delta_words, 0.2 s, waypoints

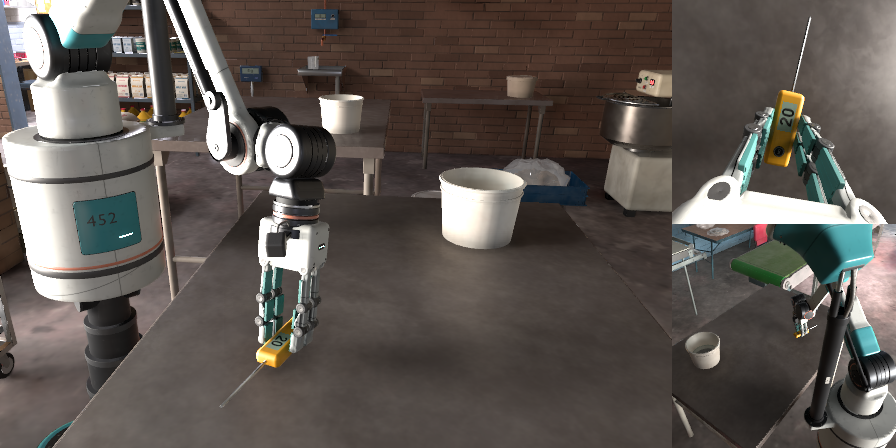R -68 417 653, -9 98 -18, -90 0 43, 37. Camera 466, 0 36 93, 100 -1 0

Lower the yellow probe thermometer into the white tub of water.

R right 18 up 32 away 24 tipaway 1 ccw 1 close 10
